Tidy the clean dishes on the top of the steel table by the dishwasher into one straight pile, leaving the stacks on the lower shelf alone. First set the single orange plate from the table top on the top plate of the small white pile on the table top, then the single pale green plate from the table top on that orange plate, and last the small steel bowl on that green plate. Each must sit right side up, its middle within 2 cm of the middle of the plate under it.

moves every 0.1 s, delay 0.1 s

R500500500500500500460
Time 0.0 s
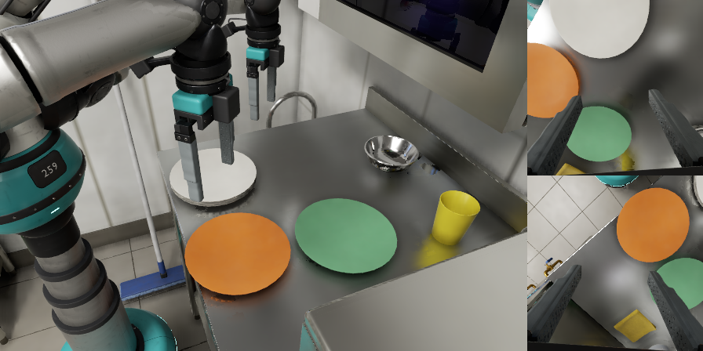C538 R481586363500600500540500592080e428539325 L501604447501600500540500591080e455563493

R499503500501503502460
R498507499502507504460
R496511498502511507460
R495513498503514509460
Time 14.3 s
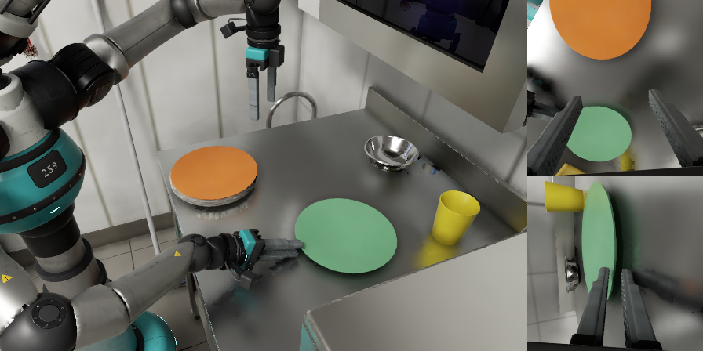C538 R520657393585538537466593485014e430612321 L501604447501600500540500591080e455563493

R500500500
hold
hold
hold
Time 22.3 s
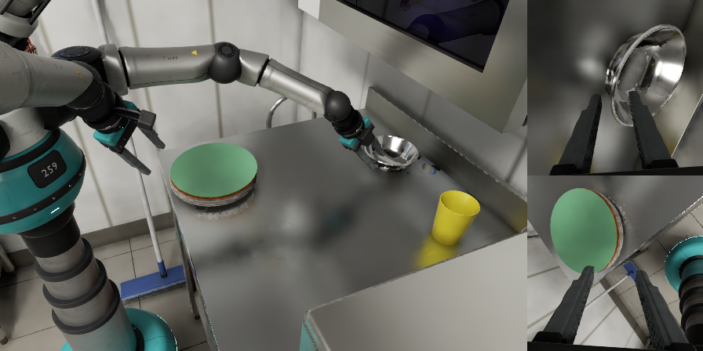C538 R445614415524587542461548422050e425534328 L579653464560578518560441554032e480587460

hold
L500500500
L500500500500500500468
hold
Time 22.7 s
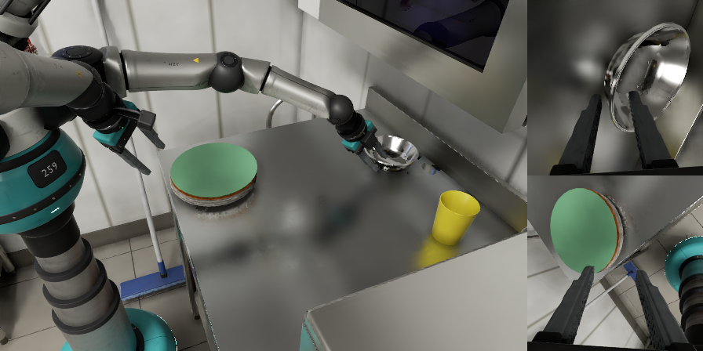C538 R445614415524587542461548422050e425534328 L580654465560578518560441554032e480588458

hold
hold
L500500500
hold
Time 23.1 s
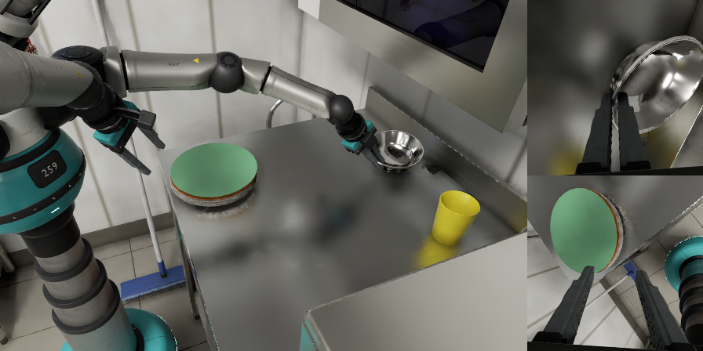C538 R445614415524587542461548422050e425534328 L580654465560578518560441554003e480588458

hold
hold
L498489500
L494478499
L486472498
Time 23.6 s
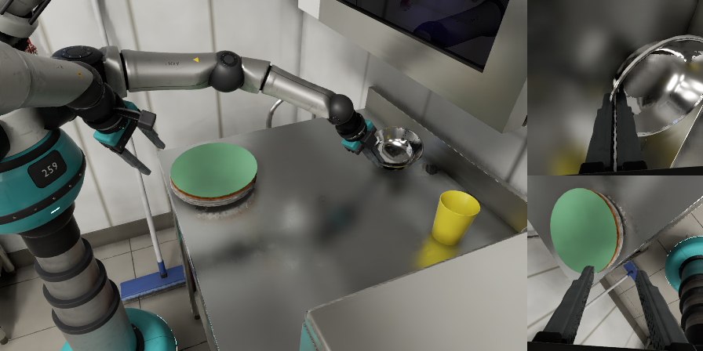C538 R445614415524587542461548422050e425534328 L580651465560578518560441554002e479584462

L479472497
L476477496
L476483496
L485491498
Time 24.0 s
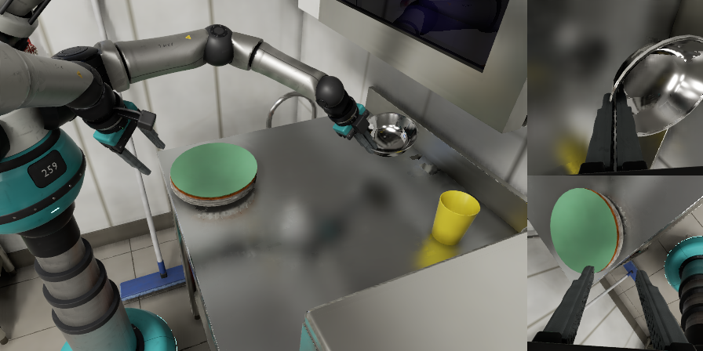C538 R445614415524587542461548422050e425534328 L570641463560578518560441554002e473575475

L495497499
hold
hold
L490497499500495500500
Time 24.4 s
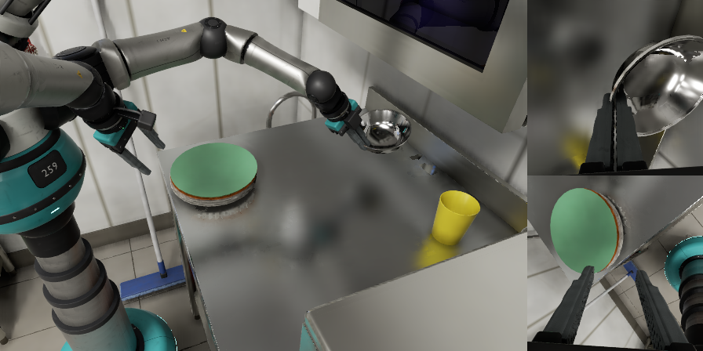C538 R445614415524587542461548422050e425534328 L568639463560578518560441554002e472575476

L479495497498490500500
L470494494497486500500
L464495492496484500500
L461496492496483500500
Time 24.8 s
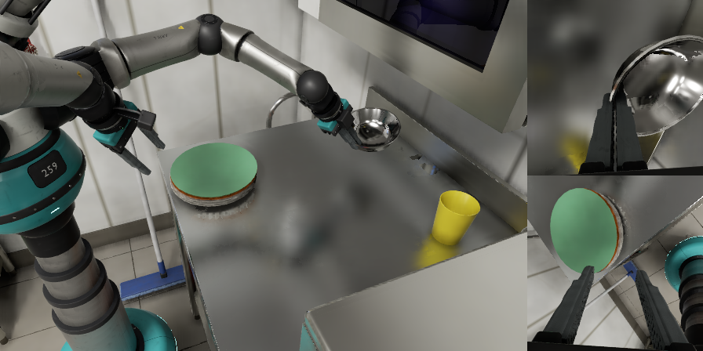C538 R445614415524587542461548422050e425534328 L558637461556579525551443565002e469573481

L460497492496482501500
L459497492496481501500e496495504
L459498491496482501500
L459499491496482501500
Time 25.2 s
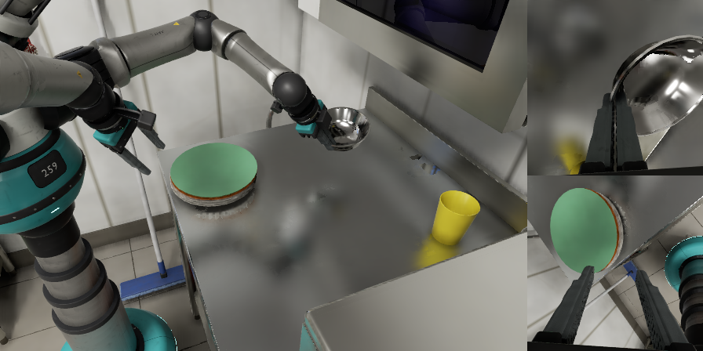C538 R445614415524587542461548422050e425534328 L540636457548581534531448580002e466572484

L459499492496482501500
L459500491496482501500
L459500491496482501500
L459501491496481501500
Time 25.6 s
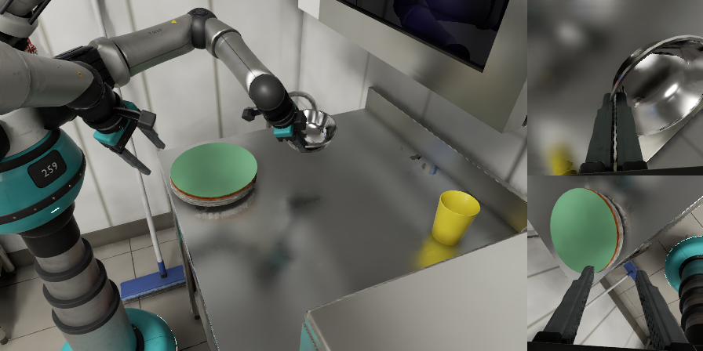C538 R445614415524587542461548422050e425534328 L522635454538583540508454588002e465572486

L458502491496481501500
L458503490496482501500
L458503490497482501500e503497496
L458504490497482501500
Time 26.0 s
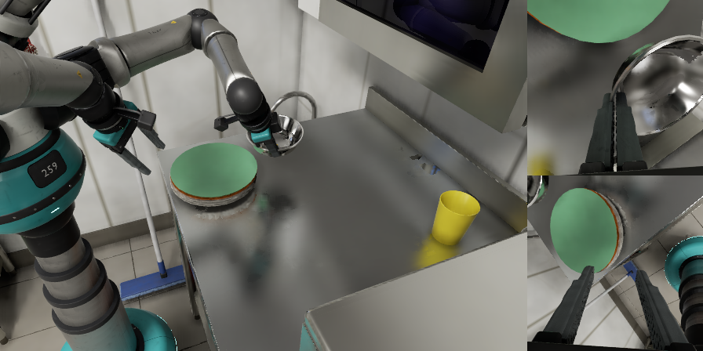C538 R445614415524587542461548422050e425534328 L505636450526586543483460590002e465572485

L459505490496482501500
L460508490496482501500
L461511490496482501500
L467513491496484501500
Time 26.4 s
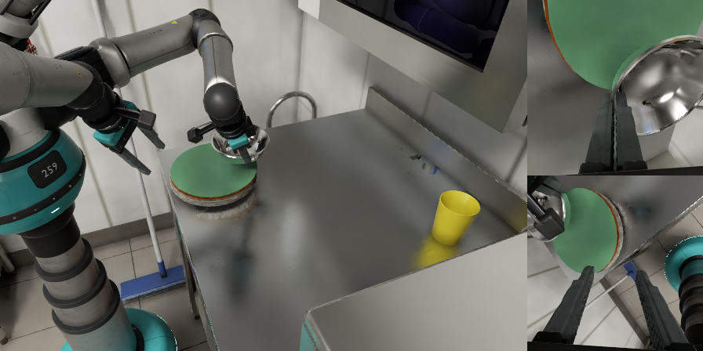C538 R445614415524587542461548422050e425534328 L487639446514589544459465584002e466573484

L475514494497487501500
L484514497498490501500
L492512498499494500522
L497507499499497500500
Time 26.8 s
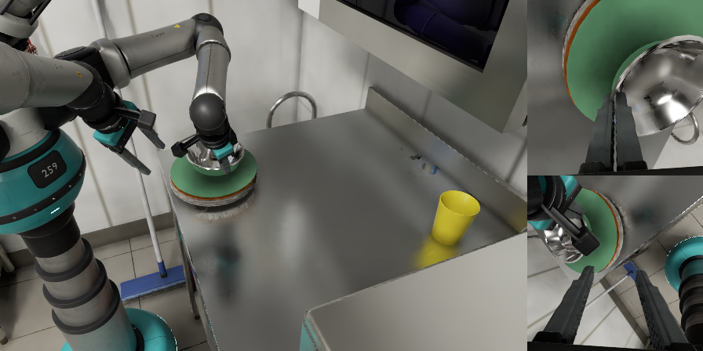C538 R445614415524587542461548422050e425534328 L477645443506591541445468577002e467575483

hold
hold
hold
hold
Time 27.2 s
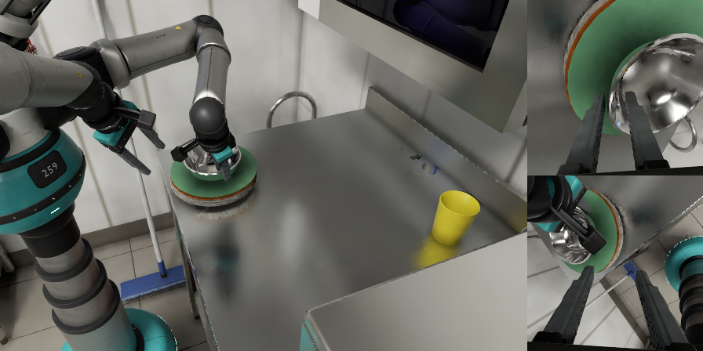C538 R445614415524587542461548422050e425534328 L477646443505591541444469577024e467576484

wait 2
L500483492
L499465484500500500540e508483487
L498455479500500500540e509476484
L497452478500500500540e508470481
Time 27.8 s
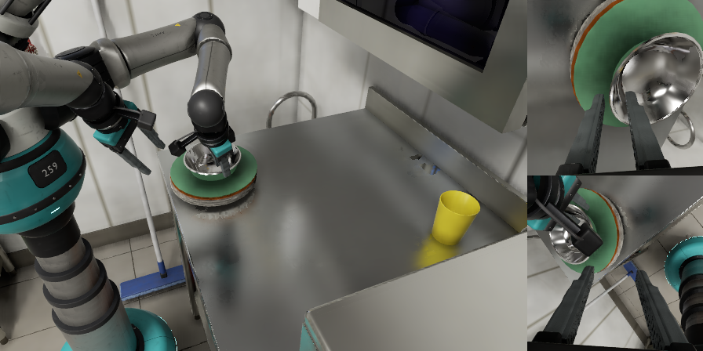C538 R445614415524587542461548422050e425534328 L477636439505591541444469577034e469569479

L497457481e505467481
L498466485e501468484
L499482492
L500494497
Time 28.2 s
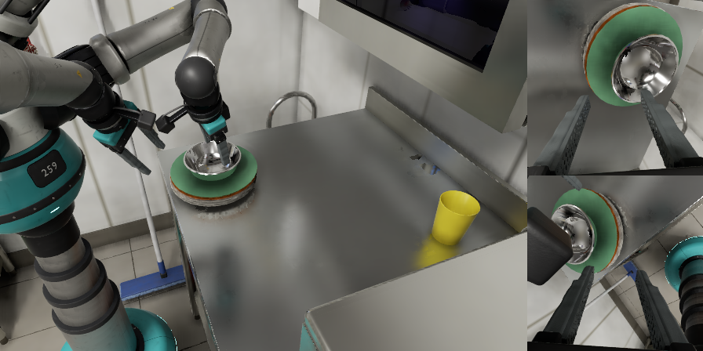C538 R445614415524587542461548422050e425533328 L476619431506591541444469577069e470557473

hold
hold
hold
hold
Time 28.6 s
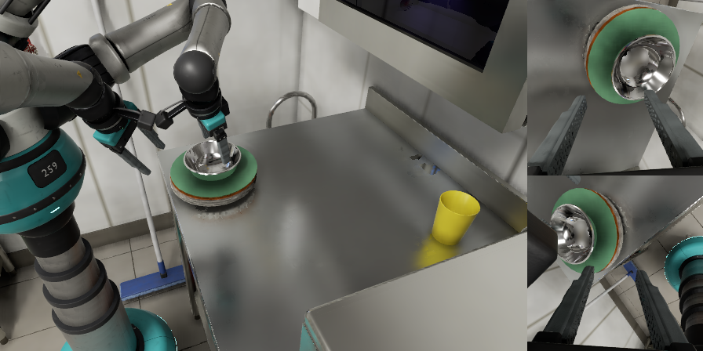C538 R445614415524587542461548422050e425533328 L475619431505591541444469577069e470557473

hold
hold
hold
hold
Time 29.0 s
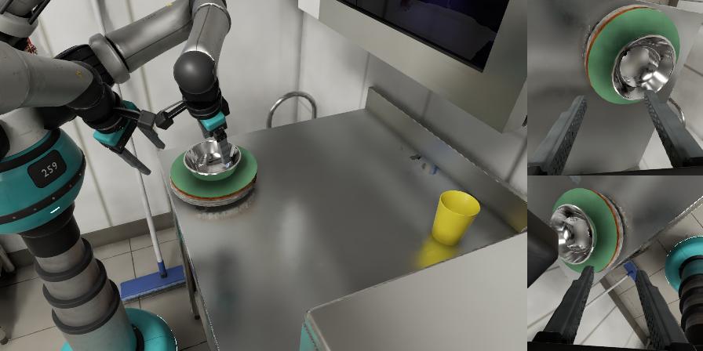C538 R445614415524587542461548422050e425533328 L476619431505591541444469577069e470557473

hold
hold
hold
hold
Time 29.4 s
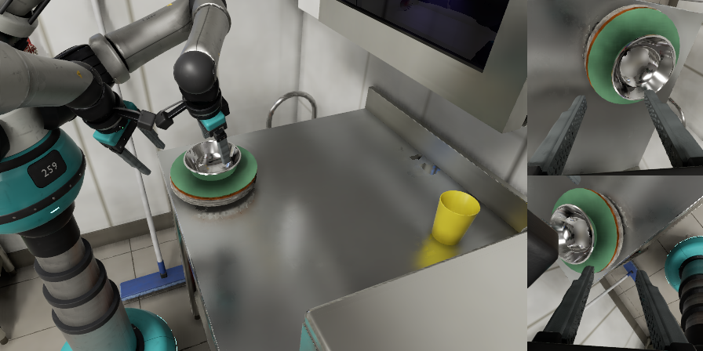C538 R445614415524587542461548422050e425533328 L476619431505591541444469577069e470557473

done
